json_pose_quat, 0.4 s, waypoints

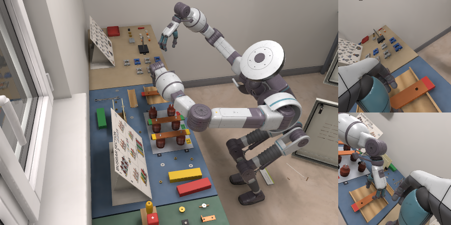R 599 -478 301, 0 0 -100, 91 42 0, 52, tips 21 22 153, 30 94 155, 6 94 154. L 707 -338 77, 0 1 -100, -1 100 1, 53, tips 21 -21 153, 30 -95 155, 6 -94 155. Base. Camera 988 1242 1262, -17 -73 -66, -98 21 2
{"right": {"position": [0.599, -0.478, 0.301], "rotation": [0.000, -0.541, -0.841, -0.002], "gripper": 0.052, "thumb": [0.021, 0.022, 0.153], "index": [0.030, 0.094, 0.155], "middle": [0.006, 0.094, 0.154]}, "left": {"position": [0.707, -0.338, 0.077], "rotation": [0.002, 0.005, -1.000, -0.004], "gripper": 0.053, "thumb": [0.021, -0.021, 0.153], "index": [0.030, -0.095, 0.155], "middle": [0.006, -0.094, 0.155]}, "base": [0.000, 0.000, 0.000]}

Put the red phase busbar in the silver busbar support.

{"right": {"position": [0.599, -0.477, 0.301], "index": [0.030, 0.095, 0.154]}, "left": {"position": [0.707, -0.357, 0.066], "rotation": [-0.002, 0.005, -1.000, 0.000], "middle": [0.006, -0.094, 0.154]}}
